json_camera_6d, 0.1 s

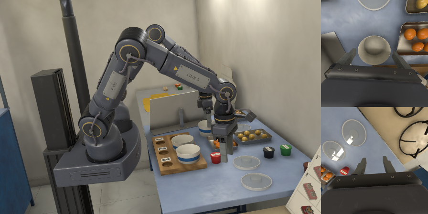R 224 160 1046, 12 95 29, -50 31 -81, 49. L 239 69 1577, 11 95 29, 0 29 -96, 110. Base. Camera 1472, -11 -95 -29
{"right": {"position": [0.224, 0.160, 1.046], "rotation": [0.860, 0.050, -0.507, -0.495, 0.314, -0.810], "gripper": 0.049}, "left": {"position": [0.239, 0.069, 1.577], "rotation": [0.993, -0.108, -0.038, -0.005, 0.295, -0.956], "gripper": 0.110}, "base": [0.000, 0.000, 0.000]}

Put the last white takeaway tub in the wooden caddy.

{"right": {"position": [0.224, 0.160, 1.046], "rotation": [0.860, 0.050, -0.507, -0.496, 0.314, -0.810], "gripper": 0.049}, "left": {"position": [0.240, 0.088, 1.583], "rotation": [0.993, -0.109, -0.039, -0.005, 0.295, -0.956], "gripper": 0.110}, "base": [0.000, 0.000, 0.000]}
